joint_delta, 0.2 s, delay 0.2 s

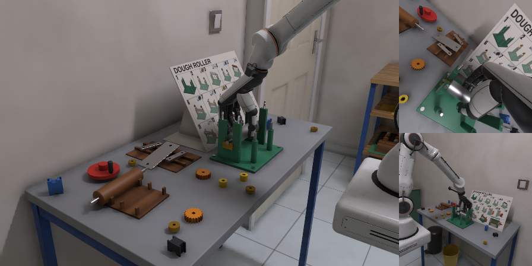R joints 7 7 124 -3 32 -21, 539 -38 74, -26 -3 -97, 97 2 -26, 42, tips 21 35 177, 30 98 178, 6 99 178, -18 98 173, -39 98 155. Torso joints 483. Base. Camera 51 881 496, 54 -76 -38, -81 -58 1

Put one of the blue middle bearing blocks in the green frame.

R499492495493516499506t500496500i500503500m500502500r500503500l500507500 B500500500
